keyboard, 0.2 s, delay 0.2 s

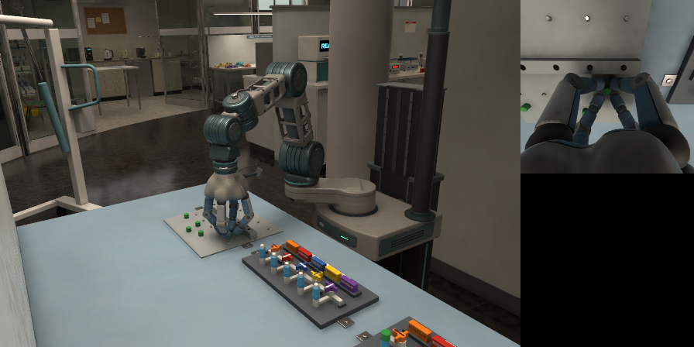R -94 477 964, 0 100 0, -21 0 -98, 22, tips 0 -20 158, 21 0 157, 0 21 157, -20 0 157. Base. Camera 502, -1 32 95, 100 3 0

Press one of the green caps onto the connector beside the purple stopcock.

> f1 x14 thumb 0 3 0 index -2 0 0 middle 0 -2 0 ring 3 0 0
